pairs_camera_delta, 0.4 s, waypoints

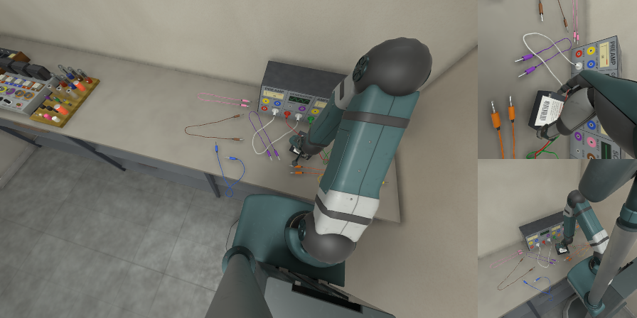R 297 -44 877, 46 38 81, -42 -71 57, 53, tips 15 0 124, 15 94 126, 7 43 74. Base. Camera 1778, 0 -41 -91

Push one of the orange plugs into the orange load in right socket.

position x=+18 y=+54 z=-10 rotation rx=+4.8 ry=+1.3 rz=+17.1 grip=-1 thumb thumb_x=+0 thumb_y=+0 thumb_z=+0 index index_x=+0 index_y=+0 index_z=+0 middle middle_x=+0 middle_y=+0 middle_z=+0 | base forward=+0 left=+0 turn_left=+0.0
